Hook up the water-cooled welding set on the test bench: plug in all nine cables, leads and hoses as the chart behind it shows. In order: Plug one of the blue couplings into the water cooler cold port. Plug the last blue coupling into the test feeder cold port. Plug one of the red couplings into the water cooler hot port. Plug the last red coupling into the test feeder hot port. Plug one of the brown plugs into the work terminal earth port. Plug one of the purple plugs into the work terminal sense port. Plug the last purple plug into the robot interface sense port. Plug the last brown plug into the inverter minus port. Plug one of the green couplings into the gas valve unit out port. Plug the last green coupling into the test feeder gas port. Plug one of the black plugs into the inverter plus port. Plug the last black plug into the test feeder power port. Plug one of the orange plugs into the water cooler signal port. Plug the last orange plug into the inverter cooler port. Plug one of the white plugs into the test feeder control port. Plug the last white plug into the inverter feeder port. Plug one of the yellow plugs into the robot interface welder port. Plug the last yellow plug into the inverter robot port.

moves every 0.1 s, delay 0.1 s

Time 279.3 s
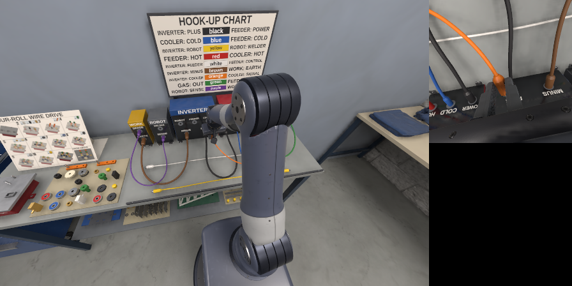C548 R501641390490593536404501472018e527536303 E492548

R493498544505509502500
R494499536
R496499526
R498498514
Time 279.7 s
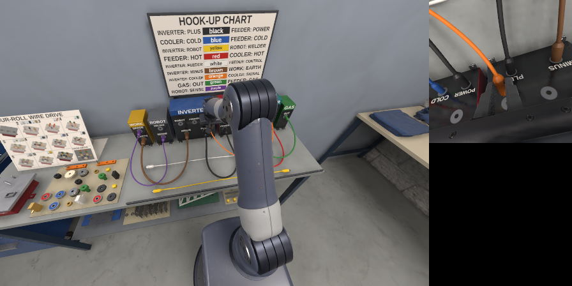C548 R497641408492591541402500482018e524543314 E492548

hold
hold
R501499499
hold
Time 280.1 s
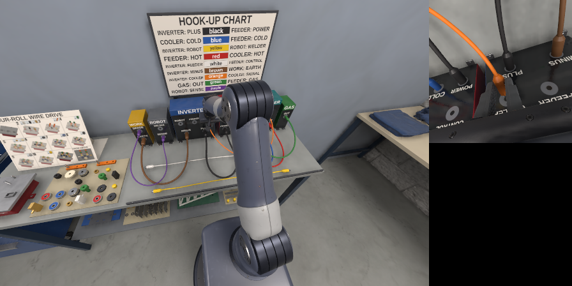C548 R497641411492591541402500481018e523545317 E492548

R501500499500501500500
hold
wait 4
R501498504494500499500
R502498508488500498500
